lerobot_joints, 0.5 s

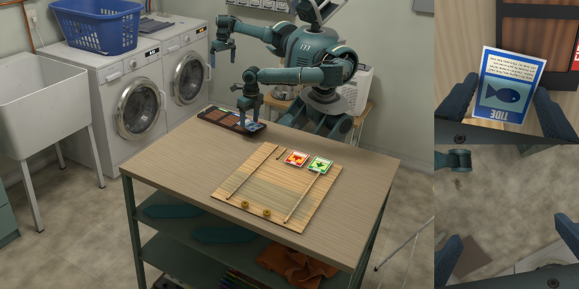R joints 97 59 -75 116 -76 107 -39, 382 -244 160, -1 1 -100, 99 16 -1, 110. L joints 110 41 -112 96 -77 81 -25, 486 204 68, 1 1 -100, -97 -25 -1, 67. Torso joints 312. Base. Camera 1259 1448 875, -38 -76 -53, -90 44 1
{"right_j1.pos": 97.2, "right_j2.pos": 58.6, "right_j3.pos": -74.8, "right_j4.pos": 116.4, "right_j5.pos": -76.0, "right_j6.pos": 107.1, "right_j7.pos": -38.8, "right_grip.pos": 100, "left_j1.pos": 109.6, "left_j2.pos": 41.5, "left_j3.pos": -111.6, "left_j4.pos": 96.4, "left_j5.pos": -76.9, "left_j6.pos": 80.6, "left_j7.pos": -24.5, "left_grip.pos": 61, "t1.pos": 311.9, "forward.pos": 0.0, "left.pos": 0.0, "turn_left.pos": 0.0}

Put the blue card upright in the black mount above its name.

{"right_j1.pos": 97.2, "right_j2.pos": 58.6, "right_j3.pos": -74.8, "right_j4.pos": 116.4, "right_j5.pos": -76.0, "right_j6.pos": 107.1, "right_j7.pos": -38.8, "right_grip.pos": 100, "left_j1.pos": 105.2, "left_j2.pos": 28.5, "left_j3.pos": -106.2, "left_j4.pos": 90.1, "left_j5.pos": -77.1, "left_j6.pos": 81.3, "left_j7.pos": -69.1, "left_grip.pos": 58, "t1.pos": 311.7, "forward.pos": 0.0, "left.pos": 0.0, "turn_left.pos": 0.0}
